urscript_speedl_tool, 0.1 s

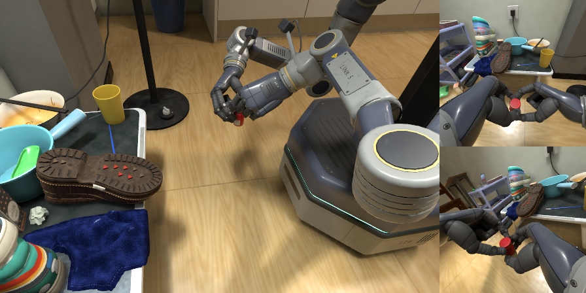R 61 432 541, 41 54 -73, -87 0 -49, 20, tips 16 29 124, 23 65 125, 6 63 125, -10 43 56, -22 42 51. L 65 399 534, -31 84 45, 82 0 57, 10, tips 15 -30 124, 15 -65 125, 6 -45 63, -10 -43 56, -22 -42 51. Camera 794, 2 71 70, 100 -3 0

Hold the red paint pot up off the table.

speedl(in_tool([0.000, 0.000, 0.000, 0.00, 0.00, 0.00]), a=5) # right
rq_move(241) # right
set_thumb([0.000, 0.000, 0.000]) # right
set_index([0.000, 0.000, 0.000]) # right
set_middle([0.000, 0.000, 0.000]) # right
set_ring([0.000, 0.000, 0.000]) # right
set_little([0.000, 0.000, 0.000]) # right
speedl(in_tool([-0.010, 0.001, 0.008, 0.00, 0.00, 0.00]), a=5) # left
rq_move(255) # left
set_thumb([0.000, 0.000, 0.000]) # left
set_index([0.000, 0.000, 0.000]) # left
set_middle([0.000, 0.000, 0.000]) # left
set_ring([0.000, 0.000, 0.000]) # left
set_little([0.000, 0.000, 0.000]) # left
